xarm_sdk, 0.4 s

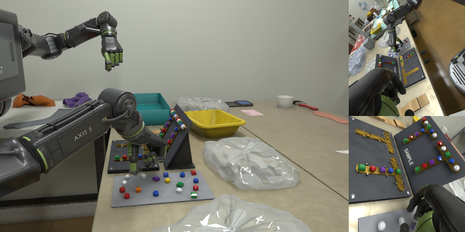R 449 -143 782, 0 0 -100, 65 76 0, 11, tips 18 28 107, 18 65 108, 6 43 74, -9 40 66, -22 39 59. L 342 338 998, 0 0 -100, -17 99 0, 17, tips 17 -25 106, 17 -70 108, 6 -44 74, -10 -40 66, -21 -39 59. Base. Camera 420 -847 1098, 15 96 -23, 99 -15 0
right.set_servo_cartesian([449.1, -143.5, 781.6, -179.8, -0.1, 139.4])
right.set_gripper_position(96)
right.move_thumb(17.6, 28.5, 106.7)
right.move_index(17.7, 65.3, 108.0)
right.move_middle(6.5, 43.2, 74.2)
right.move_ring(-9.5, 40.4, 65.6)
right.move_little(-21.7, 38.9, 59.3)
left.set_servo_cartesian([342.2, 337.9, 997.5, 179.7, -0.1, -170.4])
left.set_gripper_position(152)
left.move_thumb(17.0, -24.6, 106.4)
left.move_index(17.1, -69.9, 107.9)
left.move_middle(6.4, -43.5, 73.8)
left.move_ring(-9.9, -40.1, 65.9)
left.move_little(-21.2, -38.9, 59.3)
base.move(0.0, 0.0, 0.0)

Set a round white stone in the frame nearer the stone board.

right.set_servo_cartesian([448.8, -143.4, 762.5, -179.8, -0.1, 139.5])
right.move_thumb(17.6, 28.6, 106.6)
right.move_index(17.7, 65.4, 108.5)
right.move_middle(6.4, 43.2, 74.3)
right.move_ring(-9.5, 40.4, 65.4)
right.move_little(-21.6, 38.8, 59.3)
left.set_servo_cartesian([342.0, 337.6, 997.7, 179.7, -0.1, -170.4])
left.set_gripper_position(154)
left.move_index(17.1, -70.1, 107.9)
left.move_middle(6.4, -43.3, 73.7)
left.move_ring(-9.9, -40.1, 66.1)
left.move_little(-21.1, -39.4, 58.6)
base.move(-0.2, -0.2, 0.0)
